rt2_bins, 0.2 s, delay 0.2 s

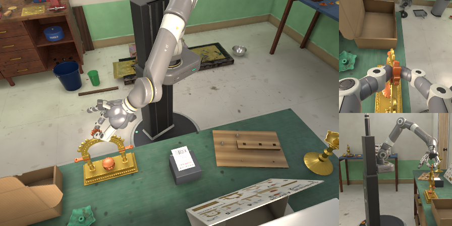R 310 -574 284, -39 -65 -65, -89 46 7, 5, tips 0 -15 175, 30 100 175, 0 13 177, -30 108 170. Base. Camera 911 -705 960, -53 44 -72, 64 77 -1

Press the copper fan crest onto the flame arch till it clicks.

0 128 128 128 128 128 128 255 128 128 128 128 128 128 128 128 128 128 128 128 128 128 128
